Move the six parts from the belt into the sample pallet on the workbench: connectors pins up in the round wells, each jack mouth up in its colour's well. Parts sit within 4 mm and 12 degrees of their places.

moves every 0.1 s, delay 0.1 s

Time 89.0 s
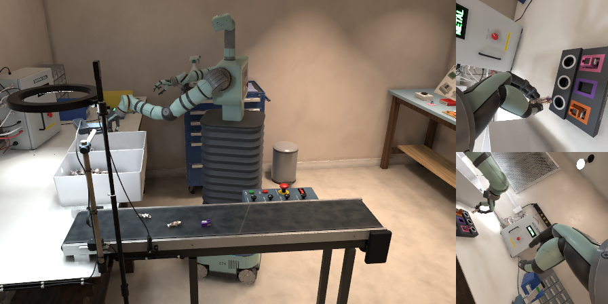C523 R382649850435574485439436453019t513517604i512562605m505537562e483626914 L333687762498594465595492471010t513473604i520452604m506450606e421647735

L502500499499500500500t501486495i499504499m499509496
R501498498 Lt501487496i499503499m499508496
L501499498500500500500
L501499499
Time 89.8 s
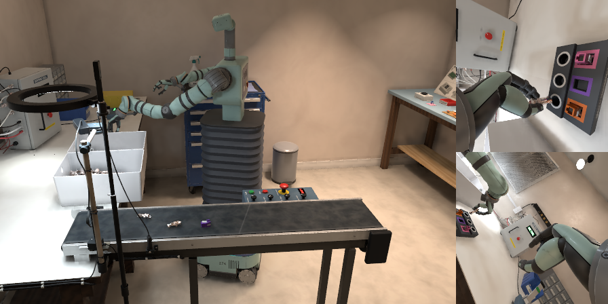C523 R382649850435574485439436453019t513517604i512562605m505537562e483626914 L333689762499592460595489471010t513474604i519452605m506450605e420646736

L500506497490498501500
L501506499491498503500
L503505501495499505500t502484494i499505498m499509496
L504505501496500505500t502486496i500504499m499508497
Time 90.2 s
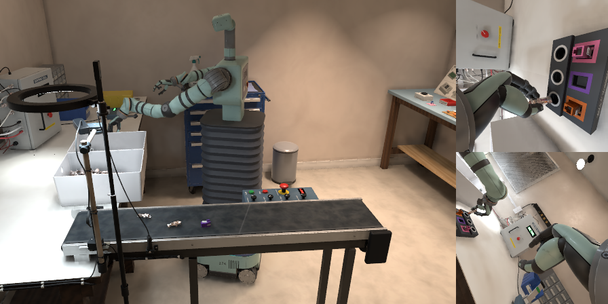C523 R382649850435574485439436453019t513517604i512562605m505537562e482626914 L333692762496586450596490475010t513474604i519452605m506450605e420645739

L504505500496500505500
L503504500496500506500
L503504501496500506500
L503504501496500505500
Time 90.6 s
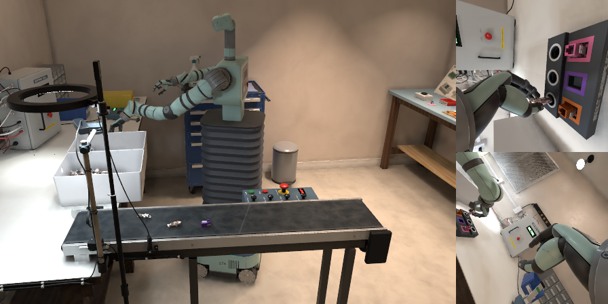C523 R383649850435574485439436453019t513517604i512562605m505537562e483626914 L334694762490583445597495476010t514473604i520451605m505450606e422647740

L503504501496501504500
L503504500497501504500
L502504500497500504500
L502505499
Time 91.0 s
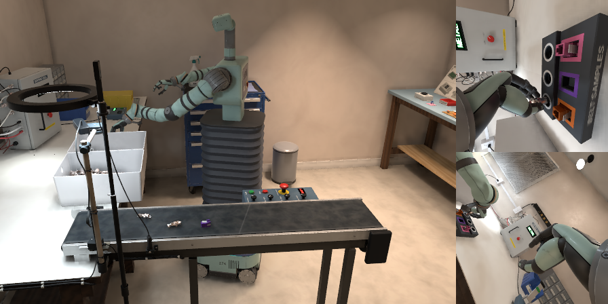C523 R383649850435574485439436453019t513517604i512562605m505537562e482626914 L334696763485579441597500475010t514473604i520451605m505450606e423649740

L502505499499500501500
L501504499
L501502499t500487496m499509496
hold
